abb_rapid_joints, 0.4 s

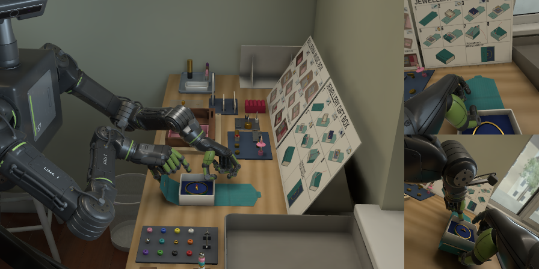R joints 55 15 -88 120 -11 -101 92, 443 42 69, 49 13 -86, 87 -6 48, 52, tips 16 1 124, 15 92 126, 6 43 74, -9 40 66, -21 39 60. L joints 39 24 -43 98 21 -72 77, 579 80 31, 17 -48 -86, -93 -36 2, 16, tips 17 -25 104, 17 -69 107, 6 -43 75, -10 -40 66, -21 -39 59. Torso joints 344. Base. Camera 656 -1288 900, -9 88 -46, 99 10 0
T_ROB_R: MoveAbsJ [55.3,14.6,-87.7,119.8,-10.5,-100.7,92.2], vmax, fine, tool0;
T_ROB_R: g_MoveTo 51.6;
T_ROB_R: Set_thumb [15.7,0.9,124.0];
T_ROB_R: Set_index [14.9,91.9,125.8];
T_ROB_R: Set_middle [6.4,43.1,74.3];
T_ROB_R: Set_ring [-9.5,40.4,65.8];
T_ROB_R: Set_little [-21.2,38.9,59.6];
T_ROB_L: MoveAbsJ [39.5,24.2,-42.5,98.5,21.3,-71.5,76.7], vmax, fine, tool0;
T_ROB_L: g_MoveTo 16.2;
T_ROB_L: Set_thumb [17.5,-24.8,103.8];
T_ROB_L: Set_index [17.2,-68.6,107.4];
T_ROB_L: Set_middle [6.4,-43.3,74.7];
T_ROB_L: Set_ring [-9.5,-40.2,65.6];
T_ROB_L: Set_little [-20.9,-39.4,59.1];
Set_torso [343.7];
Set_base [0.0,0.0,0.0];

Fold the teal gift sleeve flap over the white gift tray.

T_ROB_R: MoveAbsJ [54.0,25.4,-89.2,123.0,-23.0,-90.1,104.8], vmax, fine, tool0;
T_ROB_R: g_MoveTo 48.8;
T_ROB_R: Set_thumb [15.4,3.0,124.1];
T_ROB_R: Set_ring [-9.6,40.3,65.2];
T_ROB_R: Set_little [-21.1,39.0,59.2];
T_ROB_L: MoveAbsJ [39.2,24.2,-42.7,98.1,21.0,-71.2,76.6], vmax, fine, tool0;
T_ROB_L: g_MoveTo 19.1;
T_ROB_L: Set_thumb [13.4,-21.8,104.8];
T_ROB_L: Set_index [17.1,-69.0,107.6];
T_ROB_L: Set_middle [6.4,-43.4,74.8];
T_ROB_L: Set_ring [-9.5,-40.2,65.4];
T_ROB_L: Set_little [-20.7,-39.3,59.1];
Set_torso [342.8];
